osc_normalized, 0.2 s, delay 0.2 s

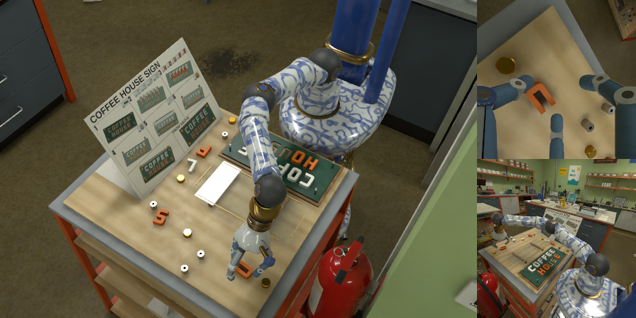R 751 122 66, 42 -4 -91, 35 -92 20, 64, tips 0 -40 147, 35 20 147, -34 20 147. Base. Camera 1220 398 1209, -53 -33 -79, -54 84 1

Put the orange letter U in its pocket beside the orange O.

[-0.002, -0.002, -0.053, -0.014, -0.007, 0.000, 0.09, 0.000, 0.000, 0.000, 0.000, 0.000, 0.000, 0.000, 0.000, 0.000, 0.000, 0.000, 0.000]
